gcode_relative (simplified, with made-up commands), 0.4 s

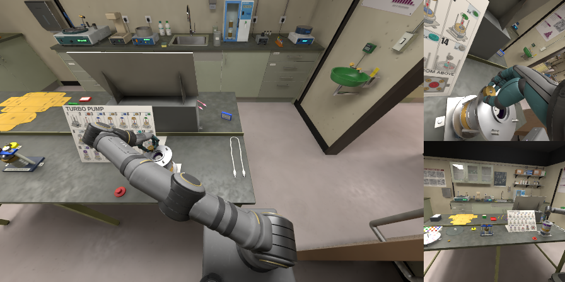R 390 427 195, 3 -4 -100, 74 -67 5, 19, tips 13 23 104, 20 55 105, 4 53 104. Base. Head 0 50. Camera 16 161 687, 64 0 -77, 0 -100 0

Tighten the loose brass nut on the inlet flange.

G91 G1 X0.0 Y0.0 Z0.0 A0.0 B0.0 C0.0 S22.3
M100 (thumb) -4.4 -30.8 11.3
M100 (index) 2.6 15.7 5.1
M100 (middle) -0.5 12.5 5.0
